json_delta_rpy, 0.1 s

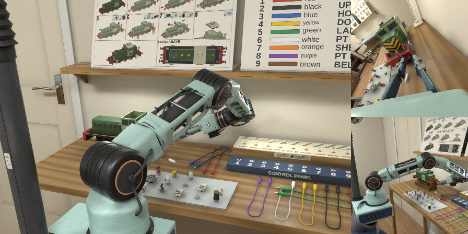R 641 112 882, -11 91 -40, 96 0 -26, 24. Base. Camera -542 -390 1376, 88 37 -31, 37 -93 -5

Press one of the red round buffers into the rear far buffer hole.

{"arm": {"grip": 0.18}}
